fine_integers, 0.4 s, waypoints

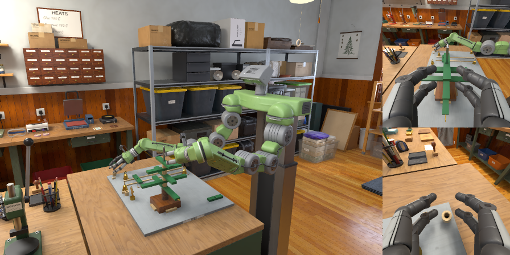R 782 -509 72, 81 -20 -55, -24 -97 0, 36, tips 19 -26 147, 18 26 147, -18 26 147, -18 -26 147. L 632 99 321, 2 -92 -39, -100 -3 0, 38, tips 18 27 147, 18 -27 147, -18 -27 147, -18 27 147. Base. Camera 1112 1104 749, -48 -84 -25, -87 49 0
78217,-50905,7244,26472,-3201,14334,3583,1886,-2603,14693,1842,2580,14692,-1842,2553,14661,-1842,-2552,14671,63190,9889,32072,15262,-14826,10042,3757,1842,2691,14657,1842,-2666,14667,-1842,-2708,14653,-1842,2710,14658,0,0,0

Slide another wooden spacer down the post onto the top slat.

78167,-50904,4677,26463,-3192,14345,3620,1887,-2604,14692,1842,2578,14695,-1842,2581,14670,-1842,-2586,14710,63171,9868,32085,15264,-14826,10039,3772,1842,2642,14667,1842,-2679,14664,-1842,-2722,14651,-1842,2647,14663,11,-19,4
